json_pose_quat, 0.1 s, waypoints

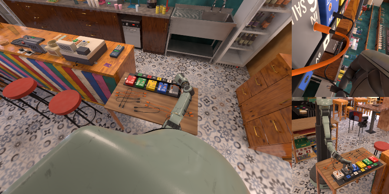R 848 175 125, 93 -2 -38, 4 100 5, 0, tips 22 43 128, 25 68 130, 8 54 76, -13 51 68. Base. Head 38 57. Camera 86 43 817, 44 34 -83, 61 -79 0
{"arm": {"position": [0.848, 0.175, 0.125], "rotation": [0.559, 0.031, 0.829, 0.010], "gripper": 0.000, "thumb": [0.022, 0.043, 0.128], "index": [0.025, 0.068, 0.130], "middle": [0.008, 0.054, 0.076], "ring": [-0.013, 0.051, 0.068]}, "base": [0.000, 0.000, 0.000], "head": [0.655, 0.988]}

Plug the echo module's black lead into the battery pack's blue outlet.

{"arm": {"position": [0.847, 0.174, 0.102], "rotation": [0.558, 0.031, 0.829, 0.011], "thumb": [0.023, 0.050, 0.126], "index": [0.026, 0.063, 0.127], "middle": [0.008, 0.053, 0.076]}, "base": [0.000, 0.000, 0.001], "head": [0.653, 0.988]}
